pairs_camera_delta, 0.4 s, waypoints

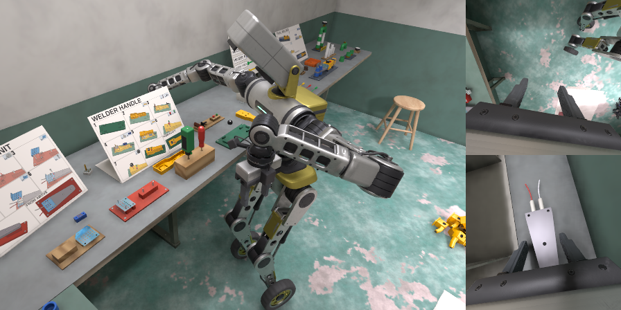R -473 -146 1588, -36 92 17, -80 -39 45, 62. L 59 110 809, -6 80 60, 80 -32 51, 60. Base. Camera 883, 6 -80 -59

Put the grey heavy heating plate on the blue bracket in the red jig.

R: position x=-1 y=+11 z=+8 rotation rx=-0.4 ry=+0.0 rz=+0.0 | L: position x=-1 y=+0 z=+0 | base forward=+0 left=+0 turn_left=+0.0
